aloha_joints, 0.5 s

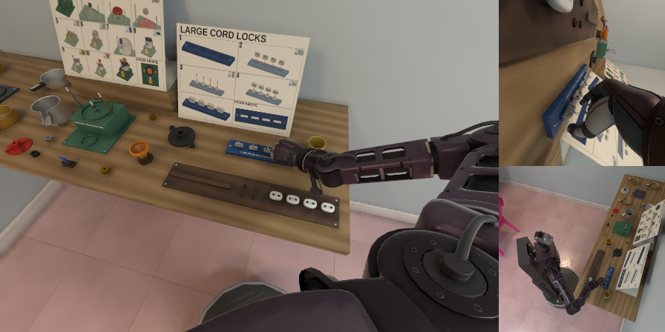R joints 68 78 -110 121 -28 -35 46, 467 -285 42, 70 -39 -60, 51 86 5, 26, tips 12 13 104, 13 66 105, 5 37 63, -8 34 55, -18 33 50. Torso joints 639. Base. Head -22 54. Camera 117 -31 550, 54 -22 -81, -38 -93 0
[1.180, 1.356, -1.927, 2.112, -0.497, -0.607, 0.795, 0.32, 0.012, 0.013, 0.104, 0.013, 0.066, 0.105, 0.005, 0.037, 0.063, -0.008, 0.034, 0.055, -0.018, 0.033, 0.050, 0.639, 0.000, 0.000, 0.000, -0.389, 0.951]

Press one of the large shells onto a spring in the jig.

[1.298, 1.398, -1.946, 2.140, -0.210, -0.516, 0.629, 0.31, 0.013, 0.013, 0.104, 0.012, 0.066, 0.105, 0.005, 0.037, 0.063, -0.008, 0.034, 0.055, -0.018, 0.033, 0.050, 0.639, 0.000, 0.000, 0.000, -0.388, 0.951]
